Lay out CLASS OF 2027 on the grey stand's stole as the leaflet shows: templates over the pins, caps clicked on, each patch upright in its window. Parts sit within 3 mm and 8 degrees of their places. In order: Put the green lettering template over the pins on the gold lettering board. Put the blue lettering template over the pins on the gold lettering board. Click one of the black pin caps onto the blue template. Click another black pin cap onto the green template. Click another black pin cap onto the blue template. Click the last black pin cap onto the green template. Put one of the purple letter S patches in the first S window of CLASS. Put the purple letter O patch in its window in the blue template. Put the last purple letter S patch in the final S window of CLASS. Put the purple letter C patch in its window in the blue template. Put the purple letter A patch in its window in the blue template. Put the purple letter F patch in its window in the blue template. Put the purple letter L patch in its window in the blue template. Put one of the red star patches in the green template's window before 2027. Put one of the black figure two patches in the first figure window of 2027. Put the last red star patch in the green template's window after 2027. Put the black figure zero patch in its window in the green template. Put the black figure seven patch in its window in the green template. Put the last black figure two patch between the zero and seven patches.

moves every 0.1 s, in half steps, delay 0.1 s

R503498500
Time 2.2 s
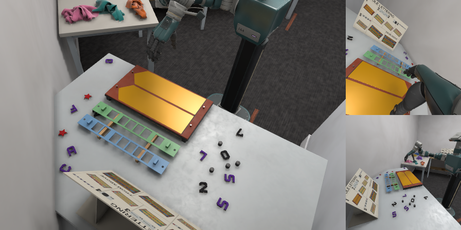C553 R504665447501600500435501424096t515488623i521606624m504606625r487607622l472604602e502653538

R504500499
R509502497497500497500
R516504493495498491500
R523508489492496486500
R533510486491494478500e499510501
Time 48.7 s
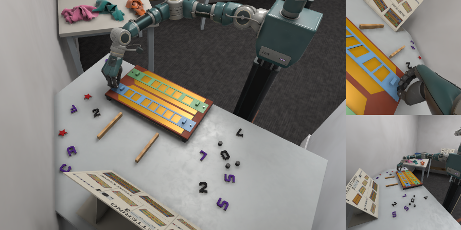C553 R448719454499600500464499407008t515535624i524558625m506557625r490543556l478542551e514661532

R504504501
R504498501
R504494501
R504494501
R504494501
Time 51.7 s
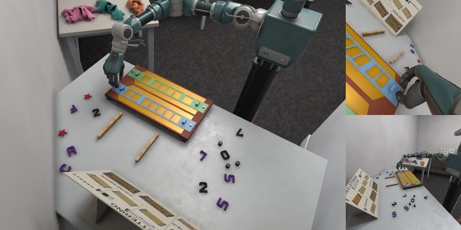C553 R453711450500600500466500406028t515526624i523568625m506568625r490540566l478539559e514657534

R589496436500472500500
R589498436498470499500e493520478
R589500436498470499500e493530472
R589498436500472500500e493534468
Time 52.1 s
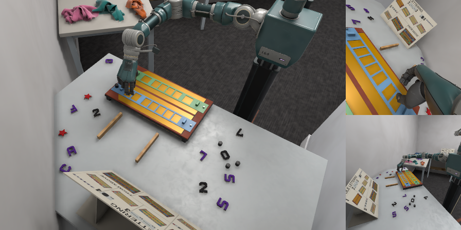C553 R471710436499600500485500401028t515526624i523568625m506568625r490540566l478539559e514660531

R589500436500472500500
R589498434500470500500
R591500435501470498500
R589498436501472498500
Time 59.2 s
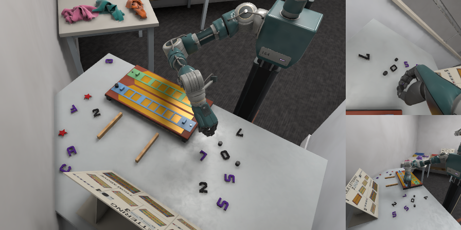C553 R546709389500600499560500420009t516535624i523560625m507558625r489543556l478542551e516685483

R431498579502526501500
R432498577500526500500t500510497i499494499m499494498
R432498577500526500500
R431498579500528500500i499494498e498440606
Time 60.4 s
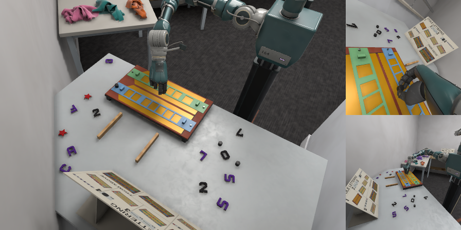C553 R498708442500600500502500400009t516534624i523560625m506558625r489543556l478542551e520636542

R431498579501528503500
R431498579499526502500
R431496579500526500500
R431496579500526500500
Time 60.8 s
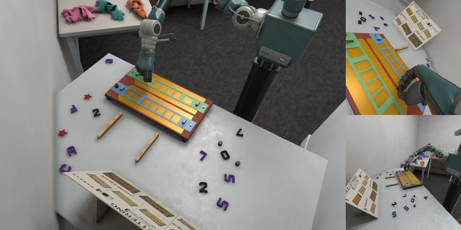C553 R483708459499600500482500402010t515534624i523559625m506558625r489543556l478542551e526626548

R432498577502526501500
R435504574502520501500
R444510567502514501500
R462520546
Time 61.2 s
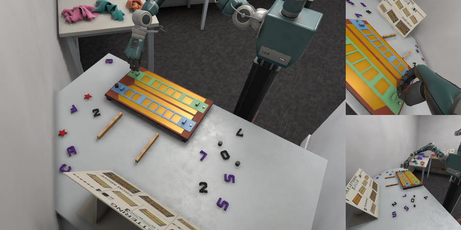C553 R468708476500600500466500406010t515534624i523559625m506558625r489543556l478542551e529627551

R481524523
R495516507
hold
R504500499
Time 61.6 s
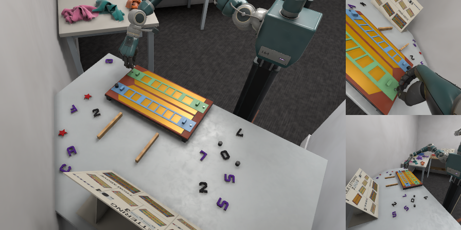C553 R463712481499600501464500407010t515534624i523559625m506558625r489543556l478542551e528629551

hold
hold
R503506499
R501514496
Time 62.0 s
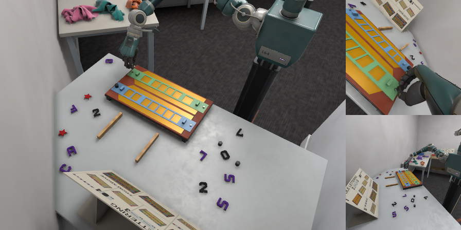C553 R464712481499600501464501407010t515534624i523559625m506558625r489543556l478542551e528629551

R501516496
R501516496
R503514497
R504512499
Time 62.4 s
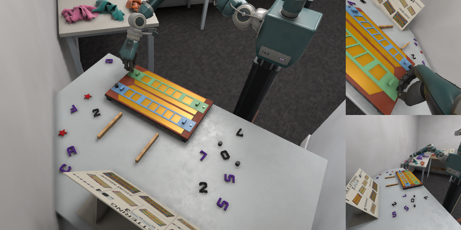C553 R463716480499600501464501407010t515534624i523559625m506558625r489543556l478542551e527631550

R504510501
R503508499
R503504499
hold
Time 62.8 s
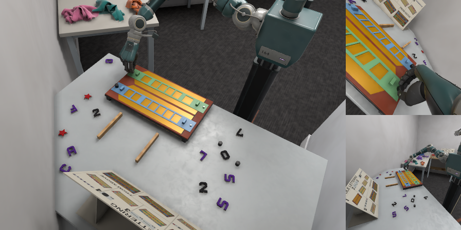C553 R464718480499600501464501407010t515534624i523559625m506558625r489543556l478542551e526632550

hold
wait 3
R503498499
hold
R503498499
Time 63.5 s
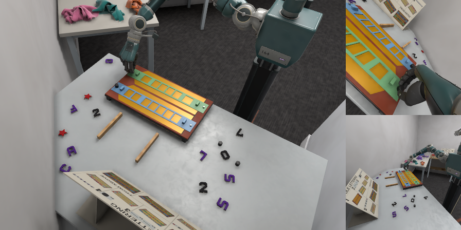C553 R463718480499600501464501407010t515534624i523559625m506558625r489543556l478542551e526632550

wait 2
Rt501516495i499492497m500492496
R503502499t501517494m500491495
R503504499i499492497
R503504499
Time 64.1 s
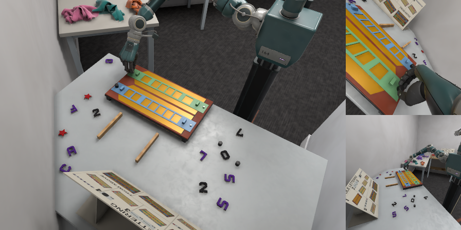C553 R463719480499600501464501407009t515534624i523559625m506557625r489543556l478542551e526632550

R503504499t501519494i498492497
R503506499t502522492i498490496m499490495
R503508499t502524491i498489496m499489495
R503510499t503526490
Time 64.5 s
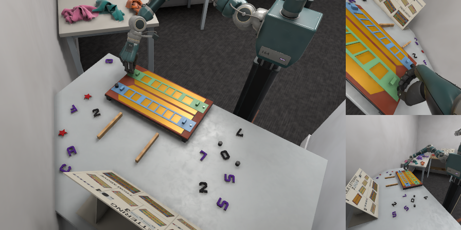C553 R463719480499600501464500407008t515534624i523558624m506557624r489543556l478542551e526632550

R503510499500500500500i498489496
R503510499
hold
hold
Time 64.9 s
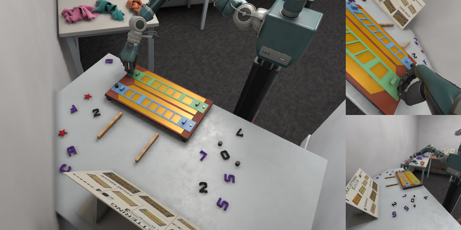C553 R463719480499600500464500407008t515534624i524558624m506557624r489543556l478542551e526632550

R503504499
R503498499
R503496497
R503494497
hold
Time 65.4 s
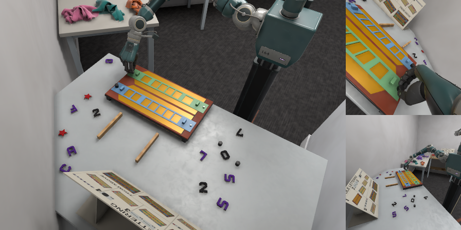C553 R463719480499600501464500407008t515535624i524559625m506557625r489543556l478542551e526632550

hold
Rt502519493i498491497m500491496
Rt500507498i499497499m500497499
Rt500499500i500501500m500501500
Rt500499500i500501500m500501500
Rt500499500i500502500m500502500
Rt500499500i500503500m500502500
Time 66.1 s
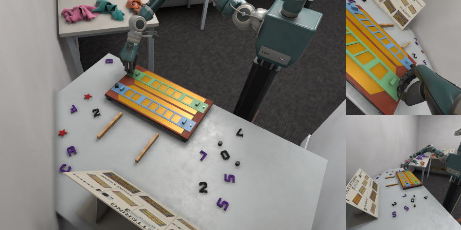C553 R464719480499600501464500407013t515531625i523560625m506559625r489543556l478542551e526632550

Rt500496499i500506500m500507499r500499501l500499501
Rt501495499m500506500r500498504l500500503
Rt501497500r500499503l500499504
Rr500499506l501498506
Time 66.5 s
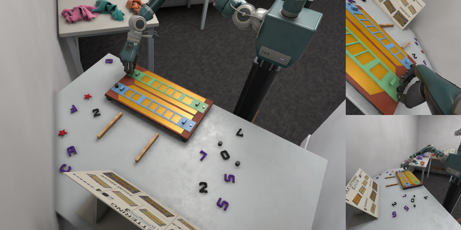C553 R463718480499600501464500407024t515527624i523566625m506565625r490541559l478541554e526632550

Rm500501500
Ri500500501r500499505l501500502
Rr500500502l500500502
Rr500500502
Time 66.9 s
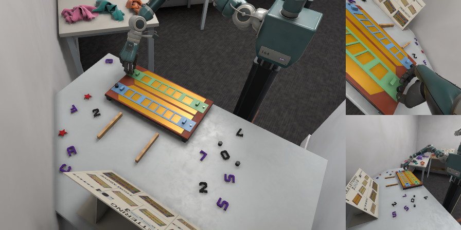C553 R463719480499600501464500407024t515527624i524566625m506566625r490540565l478540558e526632550

hold
R502496501t500498500i500502500m500502500l501499501
R502488501
R503478499
R506470496
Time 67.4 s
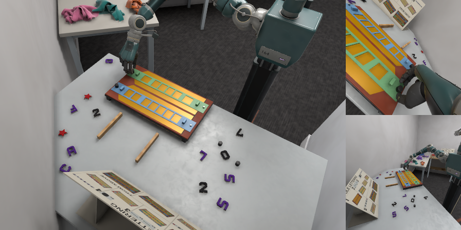C553 R463716480499600501464500407028t515525624i524568626m506568625r490540566l479539560e527631550

R514466490
R536468470500494500500
R558474446500488500500
R572484430500478500500
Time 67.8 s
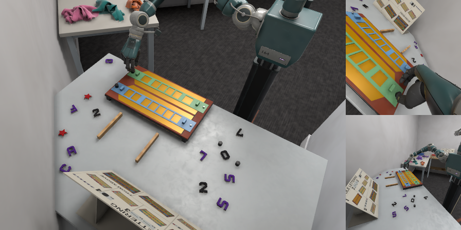C553 R468711476499600501467500406028t515525624i524568626m506568625r490540566l479539560e528628551

R578494426500470500500e488506487
R578498424498466499500
R579500422498466499500
R579498422500466500500
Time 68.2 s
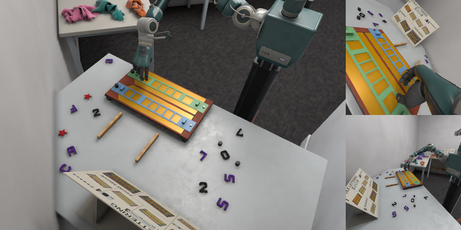C553 R486709457499600500491500400028t515525624i524568626m506568625r490540566l479539560e525630547

R580498425500466500500
R580498425500466500500
R580498425500466500500
R580498425500468500500
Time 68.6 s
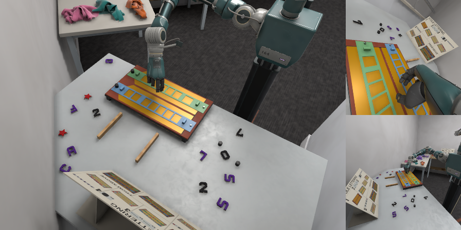C553 R501709443499600500513501401028t515525624i524568626m506568625r490540566l479539560e520639543

R579498422498468499500
R579500422498466499500
R580500425500466500500
R580498425500466500500
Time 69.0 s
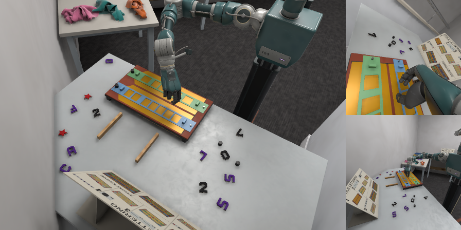C553 R517709426499600500537500407028t515525624i524568626m506568625r490540566l479539560e514659531

R580498425500466500500
R580498425500466500500
R580498427500466500500
R580500427500466500500
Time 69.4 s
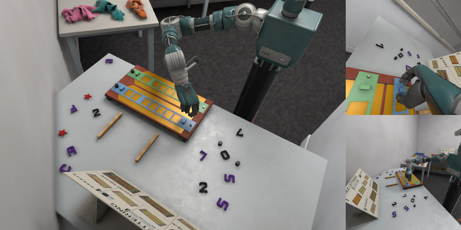C553 R533709410499600500560500420028t515525624i524568626m506568625r490540566l479539560e511677510

R580500427500468500500
R580498425500468500500e518518390
R580498425500466500500
R580498427500466500500
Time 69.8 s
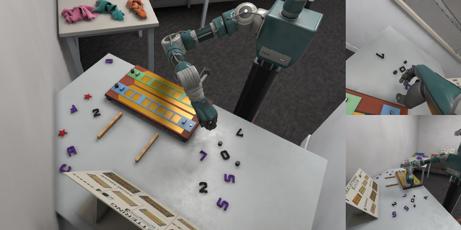C553 R552709391500600500580500439028t515525624i524568626m506568625r490540566l479539560e516684479

R580500427500468500500
R580498427497468501500
R580498427497466501500
R578502426500466500500
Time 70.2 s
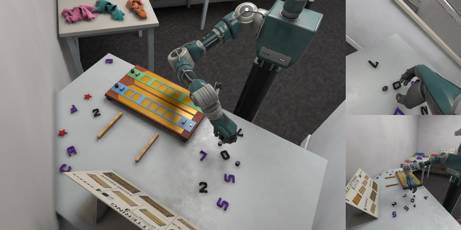C553 R568709375500600500592500461028t515525624i524568626m506568625r490540566l479539560e526684456

R577510428500468500500
R567530439500476500500
R551548452497484501500
R528550474497492501500
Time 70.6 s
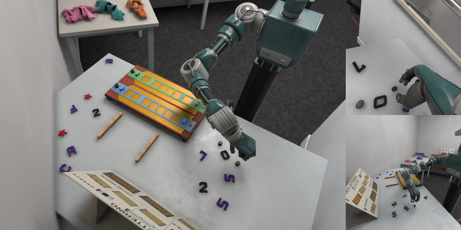C553 R581714363500600501598500478028t515525624i524568626m506568625r490540566l479539560e536683442

R511540493
R502524501
hold
R502500501500500500500
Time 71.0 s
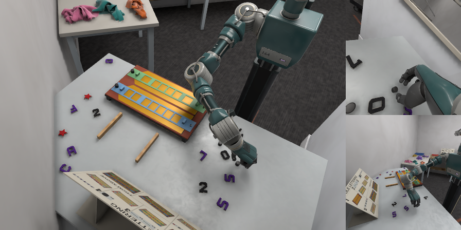C553 R583721360500600500598500480028t515525624i524568626m506568625r490540566l479539560e541686440

hold
R504500501
R503506503
R504516506
R504520508
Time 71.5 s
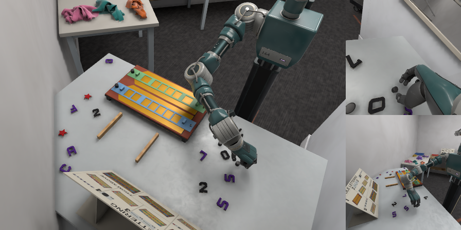C553 R583722361500600500598500480028t515525624i524568626m506568625r490540566l479539560e541687440

R504520508
R504522506
R504522501
R504514499
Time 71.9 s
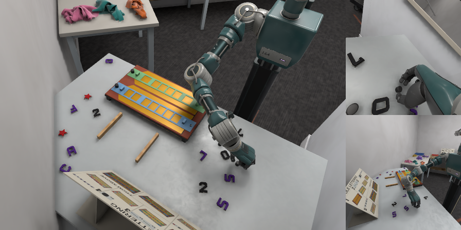C553 R583727362500600500598500480028t515525624i524568626m506568625r490540566l479539560e541689441

R504508501
hold
hold
Rt500504500i500496500m500498500
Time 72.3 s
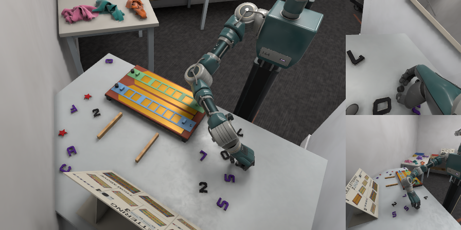C553 R584729362500600500598500480028t515525624i524568626m506568625r490540566l479539560e542689442

Rt500506500i500494500m500495500
Ri500493500
Rt500505500i500493500m500495500
Rt500504500i500493500m500495500
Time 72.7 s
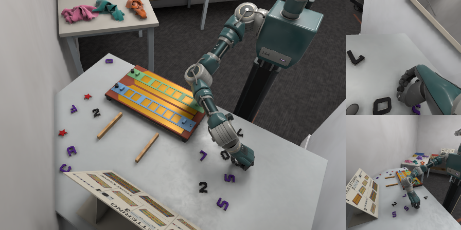C553 R584729362500600500598500480017t515531624i524561626m506564625r490540566l479539560e542689442

Rt500504500i500493499m500495500
Rt500500499i500498499m500495500
Rt500505499i499497499m500499499
Rt501512496i499495498m500497498r500500498l500501498
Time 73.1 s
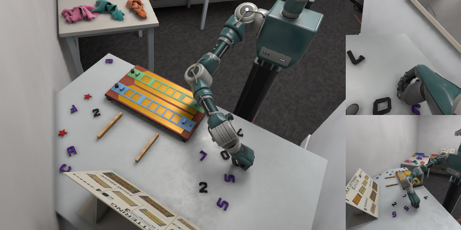C553 R584729362500600500598500480011t515531625i524556626m506559626r490540566l479539560e542689442

Rt501515496i499493498m500496498r500500497l501500497
Rm500495498l501500497
Rt501512497r500500497l501500497
Rm500494497r500500497
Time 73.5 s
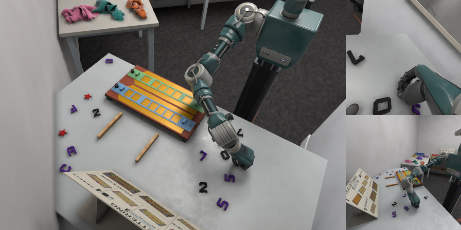C553 R584729362500600500598500480008t515534624i524556626m506560625r490540563l479539557e542689442

R502502501r500500497l500500498
Rr500500497l500500498
hold
Rt502513495i498493497m499493497r500501497l500501498
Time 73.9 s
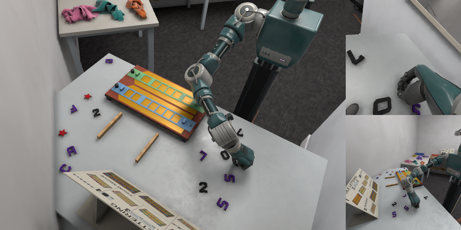C553 R584729362500600500598500480008t515534624i524555626m506560625r490540559l479540553e542689442

Rt502514495
Rt502516494i498492497m500492496l500501498
R504496501m500492497r500501499
R504486501l500501499
R502474501r500501499e493484495
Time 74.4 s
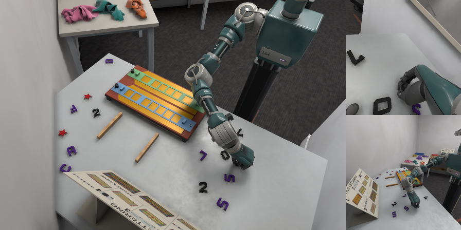C553 R584729362500600500598500480008t515535624i524555625m506560625r490541557l478541551e542689442

R501466503e491480495
R490458511500506500500
R471450528500520500500t502515495m500491496r499502499
R448452543500540500500
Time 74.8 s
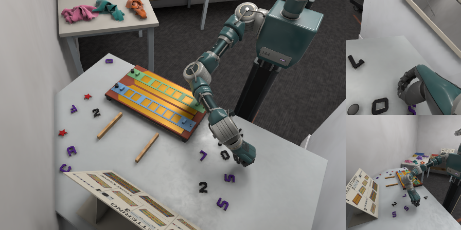C553 R582721363500600500597500477007t515535624i524555625m506560625r490542556l478541551e536686444

R435466555500560500500
R427476561500572500500
R426480563500576500500
R426482563500578500500
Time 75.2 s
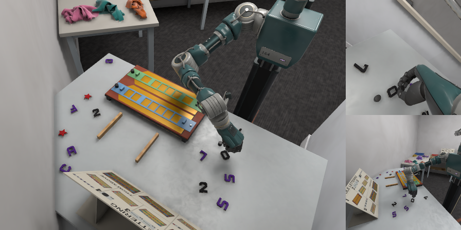C553 R567714375499600500577500436008t515535624i524555625m506560625r489543556l478542551e522688466

R427484561500578500500
R427484561501578498500
R426484563501578498500
R427488561500568500500
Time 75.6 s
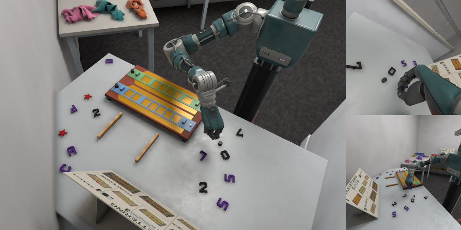C553 R553711387500600500536500407008t515535624i524555625m506560625r489543556l478542551e516686482

R430492558499550502500
R446504544500528500500
R469518527502512501500
R490520511
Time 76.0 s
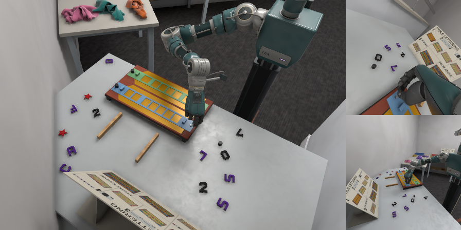C553 R538709399500600499499499400008t515535624i524555625m506560625r489543556l478542551e513683499

R499510504
hold
hold
hold
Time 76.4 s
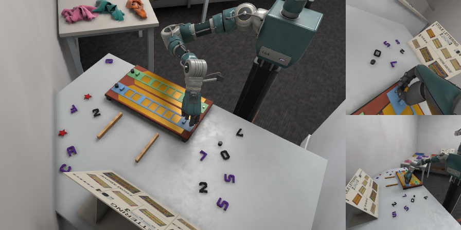C553 R536712400499600500498500400008t515535624i524555625m506560625r489543556l478542551e513683501

R504506501
R504514501
R501516503
R501516503
R502514501
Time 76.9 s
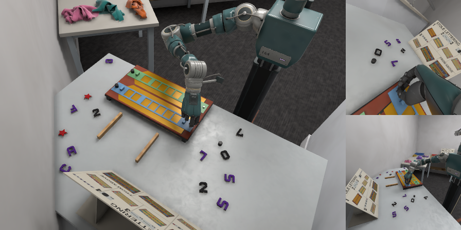C553 R536715401500600500498500400008t515535624i524555625m506560625r489543556l478542551e513683502

R502512501t503515495m499490495
R503512499
R502510501
hold
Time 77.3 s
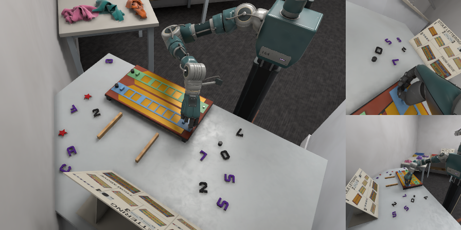C553 R536718401499600500498500400007t517535624i524555625m505559625r489543556l478542551e514685503

R504500501
hold
hold
Rt500519493i497490496
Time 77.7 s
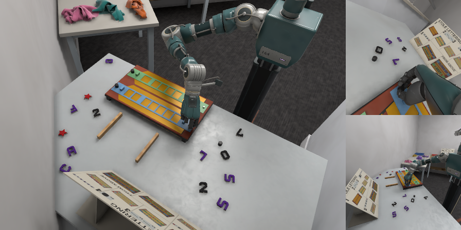C553 R536718401499600500498500400007t517535624i524555625m505559624r489543556l478542551e514685503

R502502501t501524490i497488495m500488494
R502504501t501525490i497487495
R502504501m500487494
R502506501
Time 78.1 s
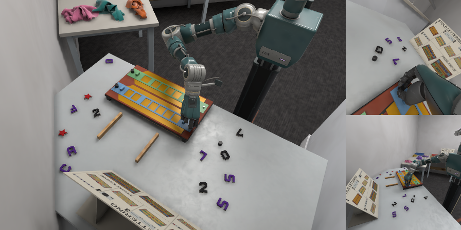C553 R536719401499600500498500400006t516535624i524554625m505559624r489543556l478542551e514685503

R502508501
R502510501
R502512501
R502512501
